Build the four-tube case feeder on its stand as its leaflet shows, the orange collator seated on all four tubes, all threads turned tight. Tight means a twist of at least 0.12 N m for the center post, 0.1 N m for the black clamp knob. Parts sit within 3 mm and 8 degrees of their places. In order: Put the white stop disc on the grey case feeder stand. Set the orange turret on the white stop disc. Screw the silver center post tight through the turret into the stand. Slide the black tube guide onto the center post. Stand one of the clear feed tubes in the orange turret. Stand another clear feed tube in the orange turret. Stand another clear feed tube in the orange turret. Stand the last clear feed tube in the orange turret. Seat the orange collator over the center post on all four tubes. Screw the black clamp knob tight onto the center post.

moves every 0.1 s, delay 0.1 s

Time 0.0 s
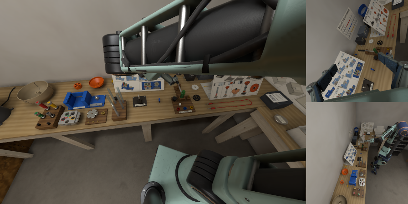C555 R513569348542558570560540431138e545497245

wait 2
R502499502
R504498505501501500500
R507496508502501500500
R510495511503502500500
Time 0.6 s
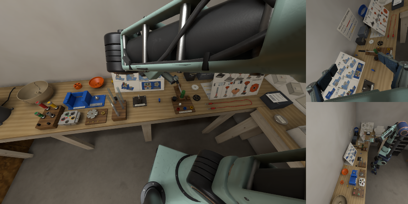C555 R515569350542557570560541431138e545497245

R513493513504502499500
R515492516505502499500
R519490518505502499500e496500498
R523489520505503499500e495500497
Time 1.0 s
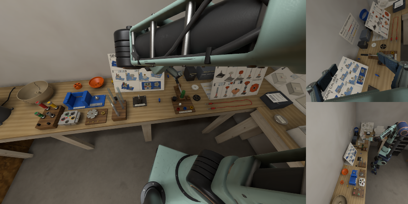C555 R521565356546552572558544431138e544497245

R526488521506503498500e495500499
R529487522507503497500e496500501
R530488522506503497500e495500502
R528491521503502496500e493500505
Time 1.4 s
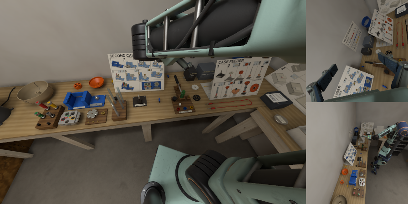C555 R534560366551544574556548432138e541497245

R525496520501501494500e492500508
R524501520499500493500e492500512
R521507521496499492500e492500516
R516514521492497491500
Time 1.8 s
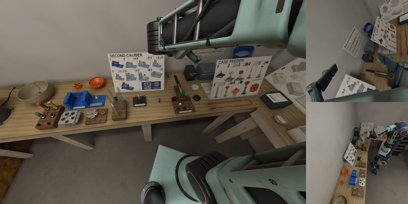C555 R544560375556541572560541431138e538497251

R512523521488495490500
R511527521487494490500
R512530520487494492500e502504530
R514532520486494493500e509505532
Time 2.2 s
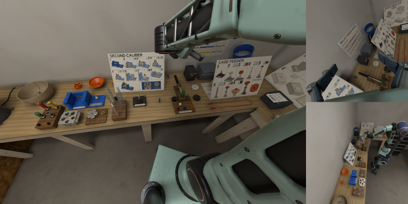C555 R549570384556546569569519431138e536498262

R519535521485493494500e514506534
R519534520486493496500e517507529
R517531516488493498500e520508525
R519529514489493500500e524508522
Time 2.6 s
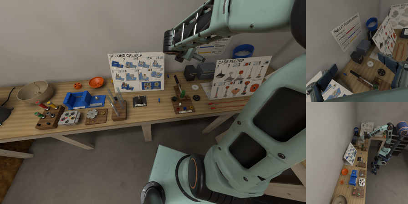C555 R557585392553557563577499436138e543501277

R521528514490493501500e527509519
R521524512492493501500e529510516
R521521511493493502500e531510512
R522517510494493503500e532510508
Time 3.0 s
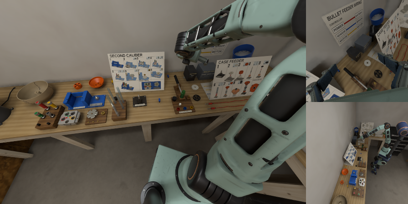C555 R567596398546566559583491445138e556506284

R522514510496494503500e532511505
R522510509497495503500e532511502
R522506508498495504500e531510499
R522503507500495503500e530509496
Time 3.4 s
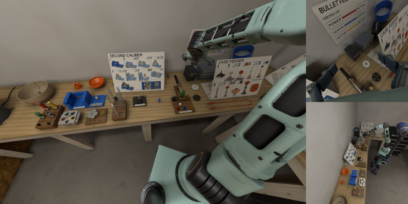C555 R576601402538571559588493453138e570510285

R522501506501496503500e528510495
R521499505501497503500e525510493
R519497504501497502500e522508493
R517495503502497502500e519507493
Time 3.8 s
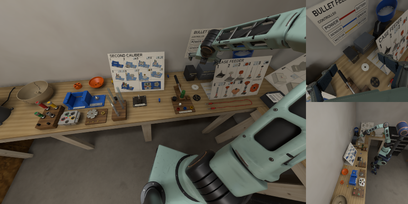C555 R585600404532572562590496457138e581514283

R517495503502498502500e517506492
R515496502502499501500e514506494
R511496502502499501500e511505495
R508497501e507503496
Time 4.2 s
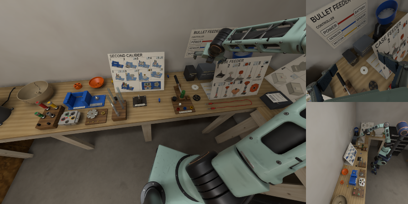C555 R591599405529571564591500460138e587517280

R505498500e504502497
hold
hold
hold
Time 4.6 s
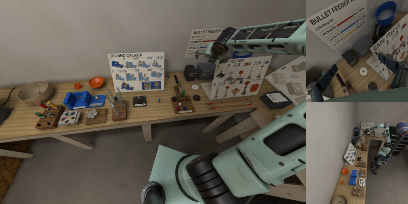C555 R593598405528571565592500460138e588518279

R499513500500500500460
R500528500500500500460
R500541500500500500460e508512514
R499549500500500500460e512519518
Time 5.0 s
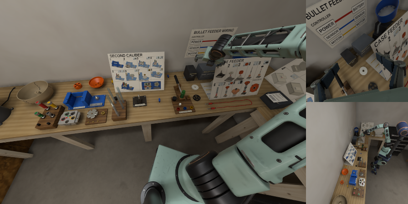C555 R593609405528571565592500460116e590521283

R500552500500500500464e514523520
R500552500e516527520
R499551499e518531519
R499551499e519535518
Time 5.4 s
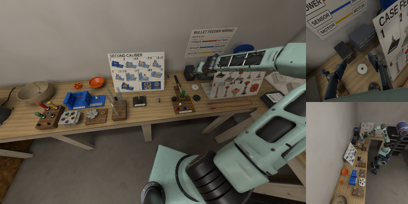C555 R593631405529571565592500460080e597533292

R499550500
R500548500
R500536500
R500525499
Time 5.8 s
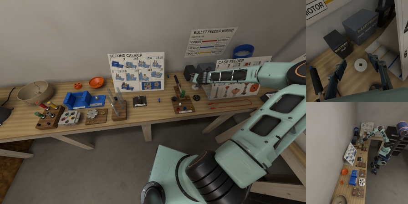C555 R593651405529571565592500460080e603547299

R500511499
hold
hold
R500500500
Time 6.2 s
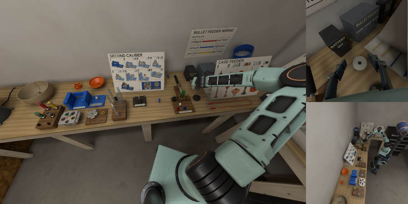C555 R593654405528571565592500460080e604549300

R500502500500499500500
R503509501500495500500e509510495
R506516501500492500500e513515493
R505518501501494500500
R501515500501497500500
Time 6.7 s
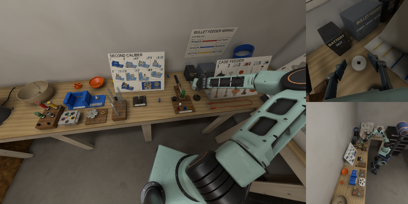C555 R594659405524571567594500467080e607554298

R499508500
R500503500
hold
R500500500500500500468
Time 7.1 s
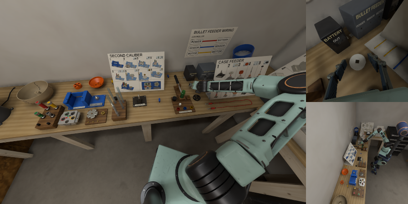C555 R594662405523570567595500468080e608556298

hold
hold
hold
hold
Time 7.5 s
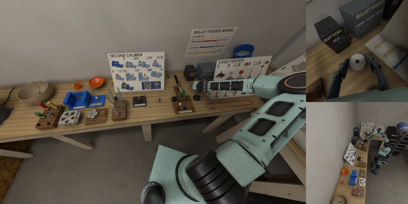C555 R594662405523570567595500468059e608556298

hold
hold
hold
R500485500
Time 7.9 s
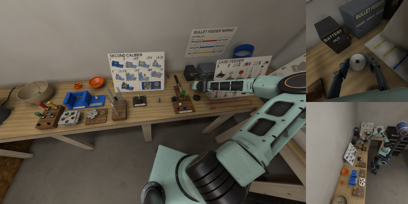C555 R594662405523570567595500468058e608556298

R500470500
R500457500
R498451500e482457487
R490451497499498500500e480458485
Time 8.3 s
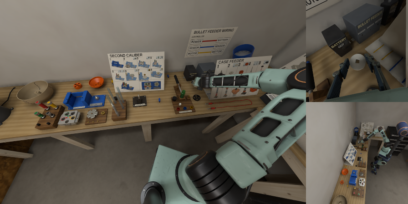C555 R594647405523570568595500468058e603541294

R480456494500496500500
R465472489500493500500
R455489485500491500500
R448497484500490500500
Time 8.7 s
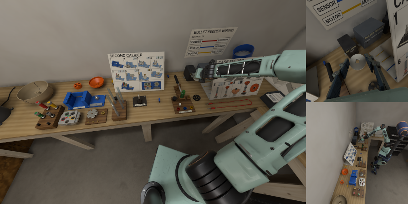C555 R583632402517570569597500476058e596529289

R447500483500489500500e497496500
R448501483500489500500e498499502
R448501483500490501500e496499503
R448500483500490501500e493498505
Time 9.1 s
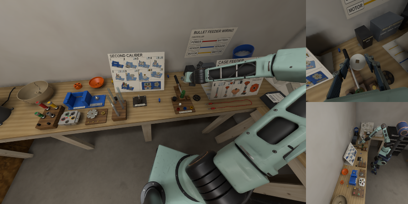C555 R560632394507570571600500491058e594528290

R447500483500489500500e492498507
R447500483500489500500e492499509
R447500482499489500500e491500511
R447500482499489500500e489500513
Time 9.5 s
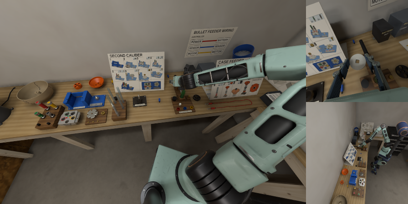C555 R537632387495570571600500507058e590527294

R448500483500490501500e487501514
R447500483500490501500e486502516
R447500483500489500500
R448500483500489500500
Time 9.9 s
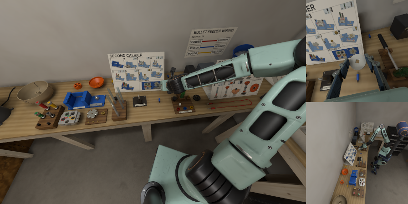C555 R513632380484570569598500522058e583528301

R448500482500489500500
R447500482500489500500
R449500483500490501500e479507519
R453503484500491501500e481510519
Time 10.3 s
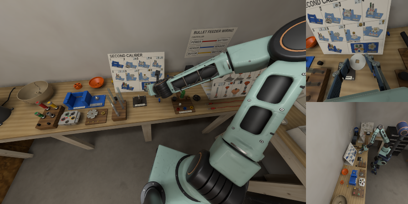C555 R490632372474570566593499537058e574529309

R458506486500491500500e481511519
R473511491500494500500
R489514496
R497510499500499501500
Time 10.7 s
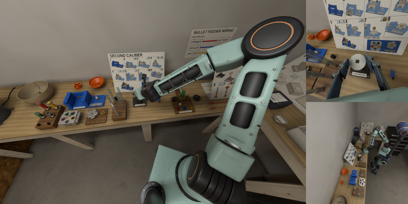C555 R475636367467570563589499547058e568534316

R500504500
hold
hold
R500507502
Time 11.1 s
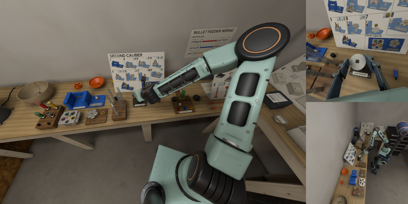C555 R475638367466570563588500547058e568536317

R499513505500501500500
R499514504
R500513501
R500510500
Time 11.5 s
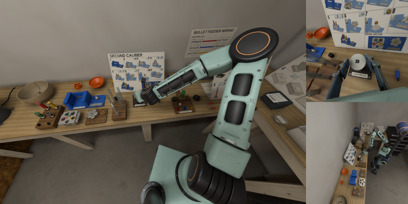C555 R475643369467570563589500546058e567541321

R500508500
R500505500
hold
hold
